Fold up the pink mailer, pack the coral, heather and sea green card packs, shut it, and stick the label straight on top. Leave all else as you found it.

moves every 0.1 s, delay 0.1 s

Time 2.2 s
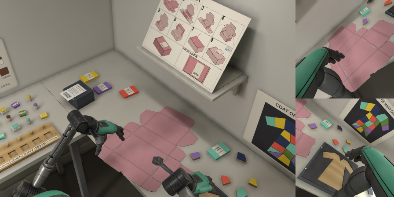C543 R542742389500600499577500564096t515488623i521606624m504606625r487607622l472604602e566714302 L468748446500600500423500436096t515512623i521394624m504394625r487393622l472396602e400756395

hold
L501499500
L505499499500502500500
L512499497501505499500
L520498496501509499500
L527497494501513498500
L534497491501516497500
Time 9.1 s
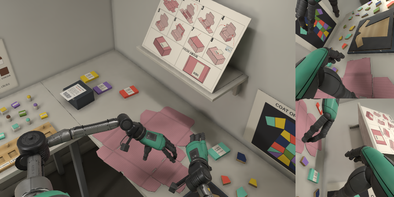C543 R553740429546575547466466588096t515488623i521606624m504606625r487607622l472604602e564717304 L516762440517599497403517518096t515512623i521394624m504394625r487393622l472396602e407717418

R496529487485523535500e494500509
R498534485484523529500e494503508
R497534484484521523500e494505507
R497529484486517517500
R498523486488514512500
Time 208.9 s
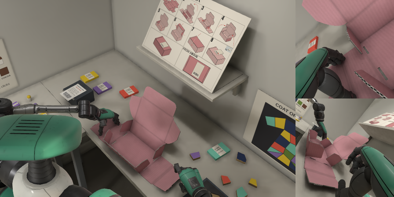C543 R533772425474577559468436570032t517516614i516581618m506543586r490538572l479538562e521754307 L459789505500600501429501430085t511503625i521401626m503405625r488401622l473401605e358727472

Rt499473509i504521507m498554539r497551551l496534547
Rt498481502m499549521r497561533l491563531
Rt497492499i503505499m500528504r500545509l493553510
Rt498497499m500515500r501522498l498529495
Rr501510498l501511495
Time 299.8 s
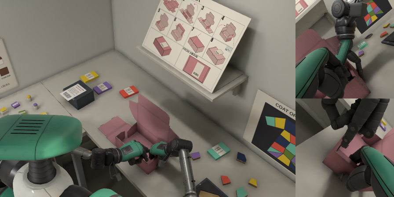C543 R514788453501600500423501564003t517540622i518557625m504557624r487555621l473556609e537746357 L503770445546585525425553460000t521456580i518452625m506456575r490460566l478461560e387754464

L501511502
R500504500 L501512502
hold
L502512503
Li499500500
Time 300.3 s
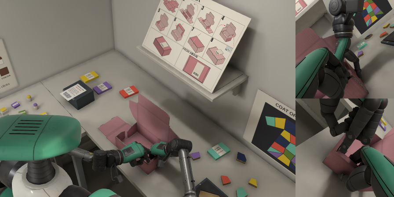C543 R514788453501600500423501564003t516540622i518557625m504557624r487555621l473556609e537746357 L504772445548584526426554460000t521456580i517452625m506456575r490460566l478461560e387755463

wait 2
Rt499533481i502479490m500495498l500499500
Rt497526486i502483492m500497499r500497499
Rt496520491i503487495m500499500r500498499
Rt496515494i503489496l500501500
Rt496513495i501492497m500499500r501498500
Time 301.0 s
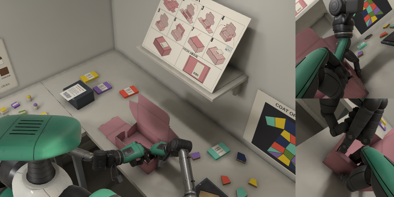C543 R514788453501600500423501564004t516539622i521558625m504558625r487555621l473555609e537746357 L504772445548584525426555460000t521456580i517452625m506456574r490460566l478461560e387755463

R501503500499499500500t496511496i500494498r501499500
Rt497510496i499495498
Rt497508497m500500499r500498499 Li500501500
Rt497507498
Rt497506498 L501513503
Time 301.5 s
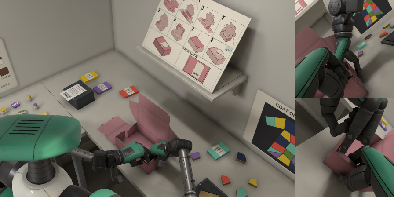C543 R514788453502600500423501563005t516539622i521559625m504558625r487556622l473556609e537746358 L504772445548584525426554460000t521456580i517452625m506456575r490460566l478461560e387755463

Ri500495499m500499500 L501515502
L501516502
Rt498506498 L502516503
L502516503
hold
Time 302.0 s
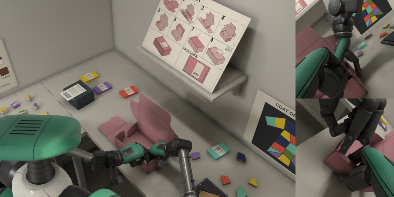C543 R514788452502600499423502563006t515538622i521559626m504559625r487556622l473556609e537746358 L504772445549583526426555461000t521456580i517451625m506456575r490460566l478461560e386756462

Rr500499500
L502516504
Li500503499
hold
Rt499506498r501498499
hold
Li500503499
L502517504
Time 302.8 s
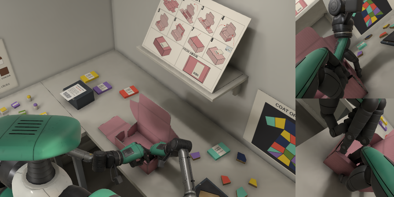C543 R514788452502600499423502563006t515538623i521559626m504559625r487556622l473556609e537746358 L504773445549583525426555461000t521456580i517451625m506456574r490460566l478461560e386756462

hold
Li500503499
hold
hold
Li500504499
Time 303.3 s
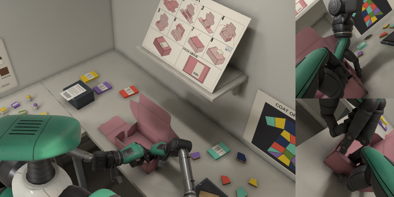C543 R514788452502600499423502563006t515538623i521559626m504559625r487556622l473556609e537746358 L504773445549583525427555461000t521456580i517451625m506456574r490460566l478461560e386756462

Rt500506498
hold
hold
L502515503
L500506502i501505498
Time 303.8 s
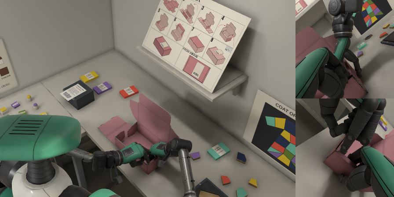C543 R514788452502600499422502563006t515538622i521559626m504559625r487556622l473556609e537746358 L504773445549583526427555461000t521456580i517451625m506456574r490460566l478461560e386756462

R501502501 L497494501e501494505
L490484503e494490508
L480476505e484486510
Rt500508498i500494498m500498500 L469478513500503501500i500499501e468480512
L464483520500506503500e454472513
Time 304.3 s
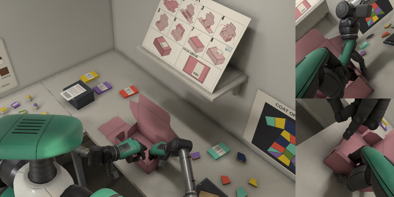C543 R514789453501600499422501563006t515538623i521559626m504558625r487556622l473556609e537746358 L497765447547585525425553461000t521456580i518456623m506456574r490460566l478461560e380751466

L463491529500511505500i499497501e444461512
R501502500 L465496534500515507500
R502502500500499500500 L465500538499518508500
R503502499500497500500 L466501538499519508500
R504502499500496500500 L469501536499517508500
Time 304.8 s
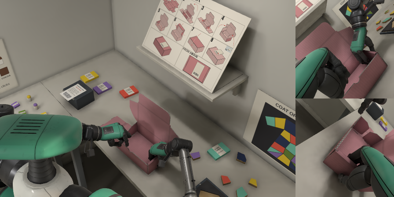C543 R514788453501600499422501562005t516539623i522559626m504558625r487556622l473556609e537746358 L480764462542590515413544479000t521456580i517453624m506456574r490460566l478461560e358733470

R506502499500495500500 L473502532499515507500e476463496
R506502499499495500500 L475504529499514506500
R506502499499495500500 L475509530499513506500
R506502499500495499500 L475512529499514507500
R506502499500495500500 L473517531499515507500
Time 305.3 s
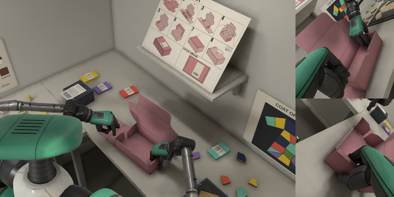C543 R517789452501600499416501555005t516539623i522560626m504558625r488555622l473556609e537745360 L465767479532595503405532504000t521456580i517453624m506456574r490460566l478461560e345716467

R507502499500494500500 L471520534500518508500
R507502499500494500500 L468523536500519508500
R506502499500495499500 L468522535499519508500
L472520531499517507500
R502502499499498500500 L479515524500513506500
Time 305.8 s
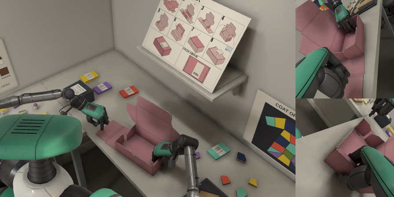C543 R519789452502600500412501548005t516539623i522560626m504558625r488555622l473556609e537745361 L450777495521598495407521530000t521456580i517453624m506456574r490460566l478461560e346719468

Rt501507497r499500500 L487510514500508504500
L494504506
hold
Rt500507498m500498499r501498499
hold
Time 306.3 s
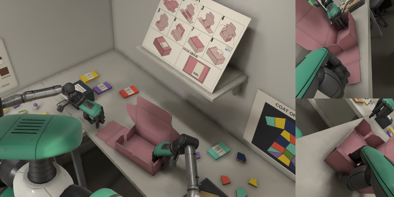C543 R519789452501600499411501546005t517539622i522560626m504558625r487555622l473556609e537745362 L445780500516598493410518539000t521456580i517453624m506456574r490460566l478461560e350721469

R502501500
hold
Ri499492498r500499500
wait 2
Li500499500
Lt500500510i499490503
Lt498509531i498475505
Lt496534542i498456502l501500500
